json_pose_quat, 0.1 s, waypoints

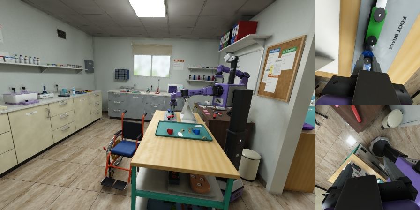R 361 -200 461, 0 0 -100, -94 -35 0, 94. L 564 395 67, 0 0 -100, 50 86 0, 24. Base. Camera -870 1429 523, 85 -47 -22, -47 -88 5
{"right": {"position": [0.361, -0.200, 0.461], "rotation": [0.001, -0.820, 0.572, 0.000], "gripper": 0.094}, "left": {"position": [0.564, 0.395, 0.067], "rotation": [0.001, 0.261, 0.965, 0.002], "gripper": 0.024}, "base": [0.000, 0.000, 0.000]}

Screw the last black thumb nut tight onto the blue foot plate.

{"right": {"position": [0.360, -0.200, 0.461]}, "left": {"position": [0.563, 0.395, 0.067], "rotation": [0.002, 0.274, 0.962, -0.001], "gripper": 0.000}}
